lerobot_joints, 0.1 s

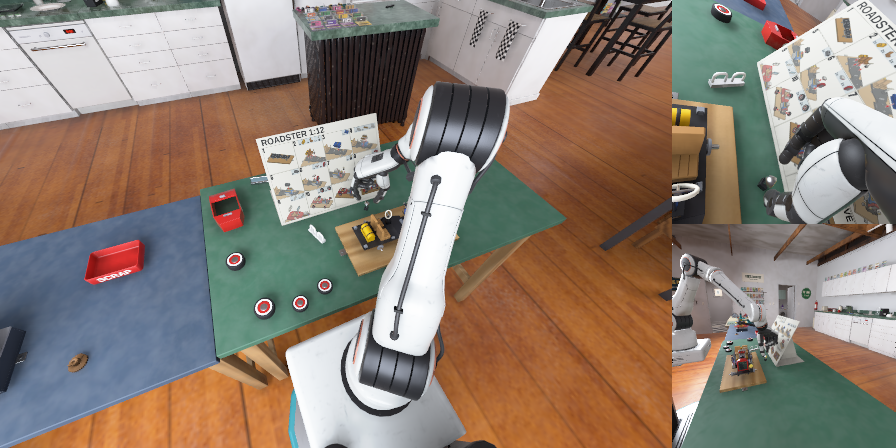R joints 39 30 99 23 71 -136, 556 -231 62, -1 -1 -100, 61 80 -1, 24, tips 21 35 176, 21 98 178, 9 62 105, -14 57 94, -30 55 84. Torso joints 524. Base. Camera 11 126 733, 56 -24 -79, -39 -92 0
{"j1.pos": 38.8, "j2.pos": 29.8, "j3.pos": 98.9, "j4.pos": 23.3, "j5.pos": 71.3, "j6.pos": -136.3, "grip.pos": 18, "thumb_x.pos": 20.9, "thumb_y.pos": 34.8, "thumb_z.pos": 176.1, "index_x.pos": 21.3, "index_y.pos": 98.2, "index_z.pos": 178.3, "middle_x.pos": 9.0, "middle_y.pos": 62.0, "middle_z.pos": 105.2, "ring_x.pos": -14.1, "ring_y.pos": 57.3, "ring_z.pos": 93.9, "little_x.pos": -30.2, "little_y.pos": 55.4, "little_z.pos": 84.4, "t1.pos": 523.8, "forward.pos": 0.0, "left.pos": 0.0, "turn_left.pos": 0.0}

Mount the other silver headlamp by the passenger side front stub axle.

{"j1.pos": 38.8, "j2.pos": 32.0, "j3.pos": 99.1, "j4.pos": 24.8, "j5.pos": 69.5, "j6.pos": -137.7, "grip.pos": 18, "thumb_x.pos": 20.8, "thumb_y.pos": 34.5, "thumb_z.pos": 176.3, "index_x.pos": 21.1, "index_y.pos": 97.9, "index_z.pos": 177.9, "middle_x.pos": 8.8, "middle_y.pos": 62.5, "middle_z.pos": 105.0, "ring_x.pos": -14.2, "ring_y.pos": 57.6, "ring_z.pos": 93.5, "little_x.pos": -30.2, "little_y.pos": 55.7, "little_z.pos": 84.1, "t1.pos": 523.8, "forward.pos": 0.0, "left.pos": 0.0, "turn_left.pos": 0.0}
